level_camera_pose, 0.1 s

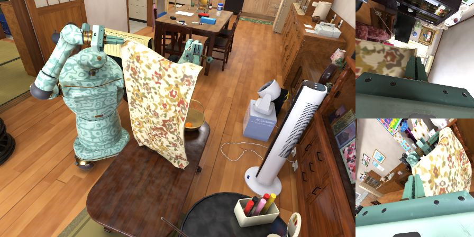R -229 346 976, 99 6 14, 9 49 -87, 3. L 112 370 844, 1 -4 -100, 9 -100 4, 4. Camera 1598, 5 62 78, 100 -9 0
R443587494599506514509549413003 L528593461501496400509400504004

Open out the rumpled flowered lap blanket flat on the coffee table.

R439593487598519506497544410000 L524600454500500400507400500000
